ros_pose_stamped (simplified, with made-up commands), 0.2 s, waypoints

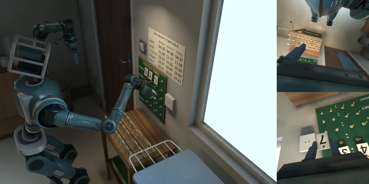R 671 -265 1044, 71 -2 -71, 3 100 0, 39. L 285 46 1265, 0 0 -100, 0 100 0, 110. Camera -59 -1370 1930, 41 73 -55, 86 -50 -2
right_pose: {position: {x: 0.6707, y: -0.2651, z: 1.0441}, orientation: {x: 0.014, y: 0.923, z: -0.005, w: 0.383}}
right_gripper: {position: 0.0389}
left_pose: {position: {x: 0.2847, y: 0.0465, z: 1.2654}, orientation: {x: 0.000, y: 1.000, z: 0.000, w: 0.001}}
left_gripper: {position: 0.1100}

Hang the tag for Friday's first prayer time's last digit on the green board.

right_pose: {position: {x: 0.6942, y: -0.2541, z: 1.0828}, orientation: {x: 0.014, y: 0.923, z: -0.006, w: 0.385}}
right_gripper: {position: 0.0299}
left_pose: {position: {x: 0.2846, y: 0.0465, z: 1.2654}, orientation: {x: 0.000, y: 1.000, z: -0.001, w: 0.000}}
